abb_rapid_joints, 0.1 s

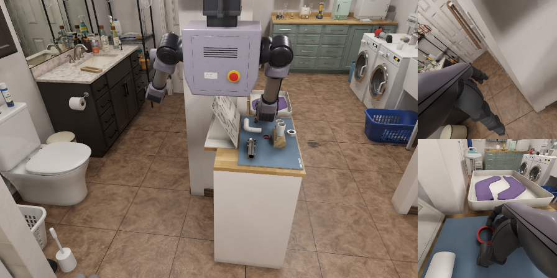R joints 14 -3 62 15 -33 25, 576 -185 7, 17 52 -84, 92 -39 -6, 23, tips 16 19 108, 23 70 109, 5 44 71, -11 40 63, -27 38 56. L joints 25 25 92 25 -79 1, 593 425 264, 0 0 -100, -100 0 0, 96, tips 15 12 123, 26 -105 124, 5 -106 125, -16 -106 122, -40 -102 103. Torso joints 713. Base. Camera -1097 -103 919, 83 12 -54, 14 -99 -2
T_ROB_R: MoveAbsJ [13.8,-2.9,62.5,14.5,-33.1,25.4], vmax, fine, tool0;
T_ROB_R: g_MoveTo 23.0;
T_ROB_R: Set_thumb [16.4,18.9,108.0];
T_ROB_R: Set_index [23.0,70.3,109.4];
T_ROB_R: Set_middle [5.0,43.5,71.1];
T_ROB_R: Set_ring [-11.4,40.1,63.1];
T_ROB_R: Set_little [-27.1,37.5,56.5];
T_ROB_L: MoveAbsJ [24.8,25.0,91.7,24.8,-79.4,0.8], vmax, fine, tool0;
T_ROB_L: g_MoveTo 96.0;
T_ROB_L: Set_thumb [15.0,11.9,123.1];
T_ROB_L: Set_index [25.9,-105.4,124.4];
T_ROB_L: Set_middle [5.0,-106.2,125.3];
T_ROB_L: Set_ring [-16.1,-106.4,121.6];
T_ROB_L: Set_little [-39.7,-102.0,103.2];
Set_torso [713.2];
Set_base [0.0,0.0,0.0];

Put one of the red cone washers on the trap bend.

T_ROB_R: MoveAbsJ [13.2,-3.0,64.6,14.0,-34.5,26.0], vmax, fine, tool0;
T_ROB_R: g_MoveTo 8.2;
T_ROB_R: Set_thumb [15.6,23.1,107.4];
T_ROB_R: Set_index [23.1,65.6,108.5];
T_ROB_R: Set_middle [5.0,43.5,68.9];
T_ROB_R: Set_ring [-11.4,40.1,60.9];
T_ROB_R: Set_little [-27.1,37.5,54.5];
